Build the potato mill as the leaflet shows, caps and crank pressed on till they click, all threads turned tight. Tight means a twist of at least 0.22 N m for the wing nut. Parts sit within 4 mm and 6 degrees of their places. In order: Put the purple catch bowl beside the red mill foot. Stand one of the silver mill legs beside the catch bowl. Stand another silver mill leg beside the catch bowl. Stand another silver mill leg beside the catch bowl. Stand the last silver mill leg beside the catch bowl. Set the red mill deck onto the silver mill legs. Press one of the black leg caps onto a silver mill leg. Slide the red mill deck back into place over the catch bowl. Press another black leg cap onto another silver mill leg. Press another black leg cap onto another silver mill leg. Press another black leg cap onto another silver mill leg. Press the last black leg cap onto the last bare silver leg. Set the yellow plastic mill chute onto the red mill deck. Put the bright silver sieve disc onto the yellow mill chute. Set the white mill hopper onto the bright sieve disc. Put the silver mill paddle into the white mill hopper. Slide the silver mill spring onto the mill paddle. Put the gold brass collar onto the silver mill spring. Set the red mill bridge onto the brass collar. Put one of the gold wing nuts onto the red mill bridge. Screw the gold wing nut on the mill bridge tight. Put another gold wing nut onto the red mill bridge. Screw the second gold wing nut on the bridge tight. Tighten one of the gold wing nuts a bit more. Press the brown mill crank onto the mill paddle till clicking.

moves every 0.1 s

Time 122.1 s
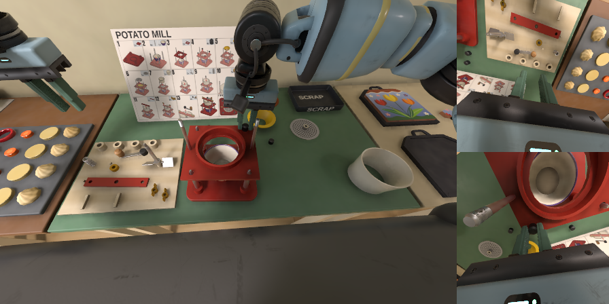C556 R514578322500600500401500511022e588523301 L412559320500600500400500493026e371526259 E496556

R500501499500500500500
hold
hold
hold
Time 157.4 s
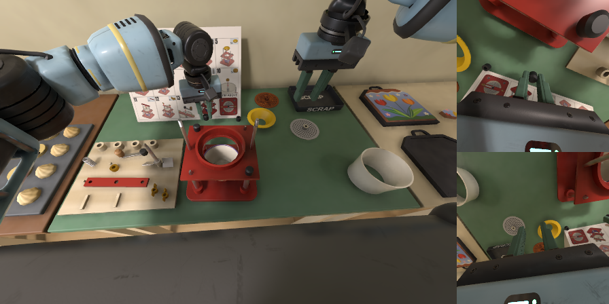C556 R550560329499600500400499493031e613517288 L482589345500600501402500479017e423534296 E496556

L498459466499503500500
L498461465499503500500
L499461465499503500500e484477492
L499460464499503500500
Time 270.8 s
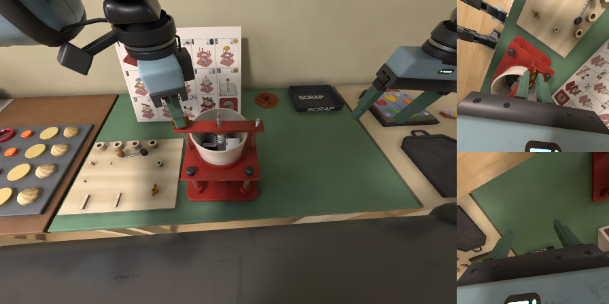C556 R584559311500600500401500512081e638526262 L477556306500600500470500596020e404512284 E496556

hold
L500500500500501500500
hold
hold
L499500504
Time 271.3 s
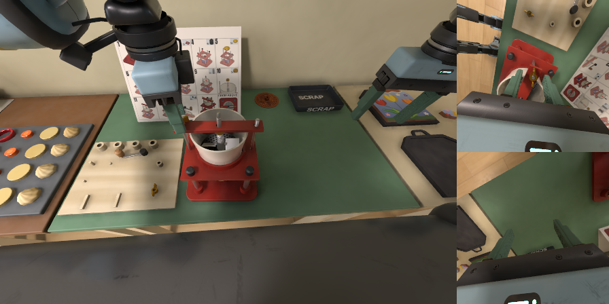C556 R584559311500600500401500512081e638526262 L477556306500600500480500598041e404513285 E496556

L496500507500499500500
L489501504500495500500
L482501501500490500500
L482500505500487500500
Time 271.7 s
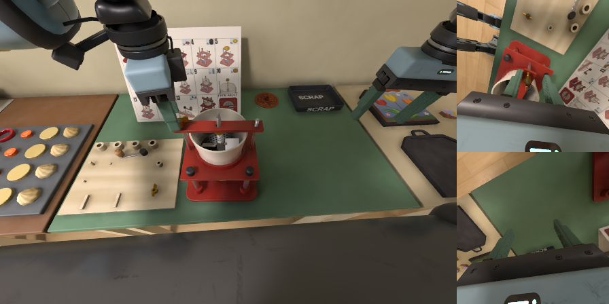C556 R584559311500600500401500512081e638526262 L473556308500600500473500596041e401513283 E496556

L486499512500487500500
L495500515500487500500e501496499
L501500516500486501500
L508500514500487501500
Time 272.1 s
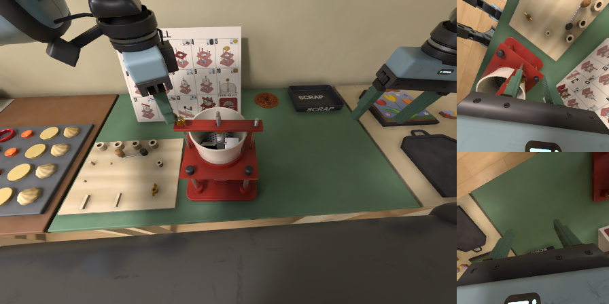C556 R584559311500600500401500512081e638526262 L469556313500600499454500589042e400513283 E496556

L514501512501487500500
L517501505501487500500
L516500498500487500500
L513500490500487500500
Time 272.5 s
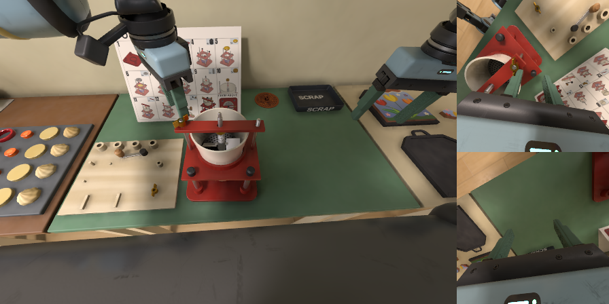C556 R584559311500600500401500512081e638526262 L475556315499600500437500578041e406511285 E496556

L508500484500487500500
L501500480500487499500
L493500480500487500500
L487500481499487500500e485494489
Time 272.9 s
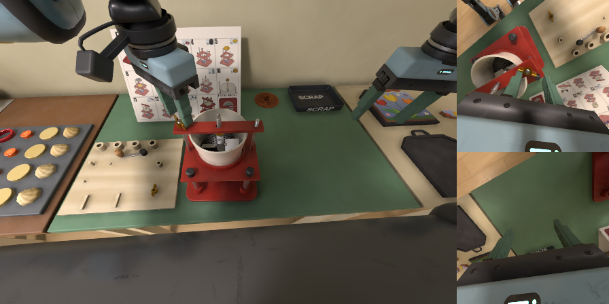C556 R584559311500600500401500512081e638526262 L476556309500600501423499564041e404510283 E496556

L484500482499487500500
L481500490500487500500
L481500500500487500500
L486500509499487500500
